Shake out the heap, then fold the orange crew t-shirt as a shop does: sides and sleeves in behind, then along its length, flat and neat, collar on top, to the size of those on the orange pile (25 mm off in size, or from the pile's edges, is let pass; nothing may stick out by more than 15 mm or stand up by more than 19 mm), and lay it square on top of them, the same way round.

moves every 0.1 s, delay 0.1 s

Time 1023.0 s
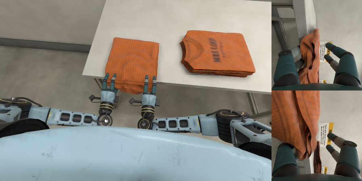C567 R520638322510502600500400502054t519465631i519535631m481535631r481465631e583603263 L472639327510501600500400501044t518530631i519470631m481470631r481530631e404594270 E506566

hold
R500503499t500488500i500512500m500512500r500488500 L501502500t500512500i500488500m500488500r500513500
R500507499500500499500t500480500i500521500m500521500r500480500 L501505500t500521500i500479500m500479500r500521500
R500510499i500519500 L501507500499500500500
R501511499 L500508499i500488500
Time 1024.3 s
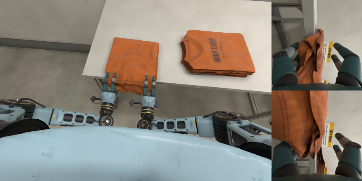C567 R520644322510502600500400502094t519445631i519555631m481555631r481445631e580604261 L472644327510502600500400502085t518551631i519450631m481449631r481550631e406596269 E506566

hold
Rt500501500i500499500m500499500r500501500 Lt500498500i500501500m500501500r500498500
R500500500500500501500t500505500i500495500m500495500r500505500 L500499500501500500500t500494500i500505500m500505500r500494500
hold
R500499500t500505500i500495500m500495500r500505500 Lt500494500i500505500m500505500r500494500
Rt500505500i500495500m500495500r500505500e499498503 L500499499t500494500i500505500m500505500r500494500
Rt500505500i500495500m500495500r500505500 Lt500494500i500505500m500505500r500494500
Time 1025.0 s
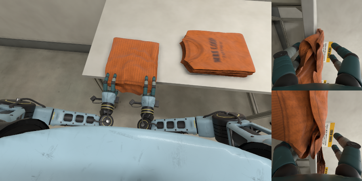C567 R520644322510502600500400502084t519450631i519551631m481550631r481449631e580604261 L472644327510502600500400502073t518544631i519454631m481454631r481544631e406596269 E506566

Rt500505500i500495500m500495500r500505500 Lt500494500i500505500m500505500r500494500
R500498499t500505500i500495500m500495500r500505500 L500499499t500495500i500505500m500505500r500495500
Rt500505500i500495500m500495500r500505500 Lt500495500i500505500m500505500r500495500
Rt500505500i500495500m500495500r500505500 L500498499t500495500i500505500m500505500r500495500
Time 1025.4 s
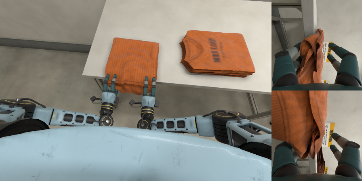C567 R520644322510502600500400502072t519456631i519545631m481545631r481455631e580604262 L472644327510502600500400502061t518537631i519460631m481460631r481538631e406596269 E506566

R501498499t500505500i500495500m500495500r500505500 Lt500495500i500505500m500505500r500495500
Rt500505500i500495500m500495500r500505500 Lt500495500i500505500m500505500r500495500
Rt500505500i500495500m500495500r500505500 Lt500495500i500505500m500505500r500495500
Rt500505500i500495500m500495500r500505500 L501498499t500495500i500505500m500505500r500495500
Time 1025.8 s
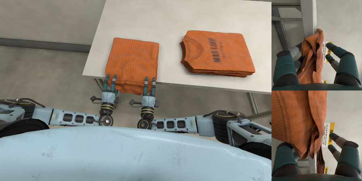C567 R520644322510502600500400502061t519462631i519540631m481539631r481460631e580604262 L471644327510502600500400502049t518531631i519465631m481465631r481532631e406596269 E506566

R500499500t500505500i500495500m500495500r500505500 Lt500495500i500505500m500505500r500495500
Rt500505500i500495500m500495500r500505500 Lt500495500i500505500m500505500r500495500
R500498499t500505500i500495500m500495500r500505500 Lt500495500i500505500m500505500r500495500
Rt500505500i500495500m500495500r500505500 L500499499t500495500i500505500m500505500r500495500
